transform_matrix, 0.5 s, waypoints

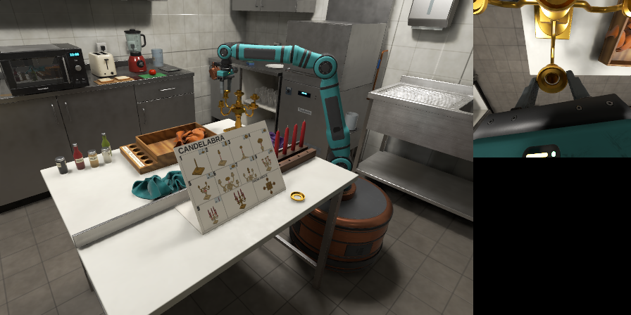R 724 305 230, 0 0 -100, -4 100 0, 55. Base. Camera -337 1586 663, 53 -70 -47, -79 -61 2
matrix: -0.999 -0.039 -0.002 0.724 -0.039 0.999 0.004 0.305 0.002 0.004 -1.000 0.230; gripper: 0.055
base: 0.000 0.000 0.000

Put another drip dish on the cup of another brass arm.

matrix: -0.999 -0.039 -0.001 0.723 -0.039 0.999 0.004 0.305 0.001 0.004 -1.000 0.217; gripper: 0.046
